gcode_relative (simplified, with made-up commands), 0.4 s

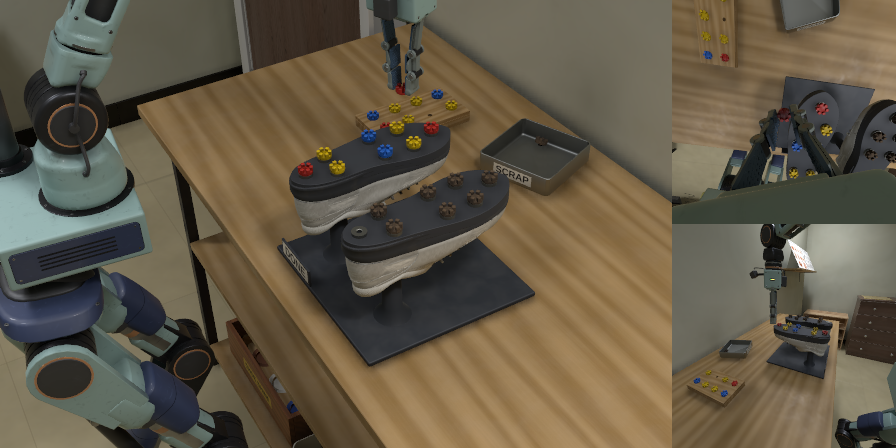R 555 -53 258, 2 2 -100, 49 -87 -1, 22. Base. Camera -14 -1314 1044, 26 74 -62, 93 -37 -6

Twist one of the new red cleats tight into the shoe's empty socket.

G91 G1 X-54.4 Y-76.3 Z8.1 A0.0 B-0.2 C2.0 S0.0
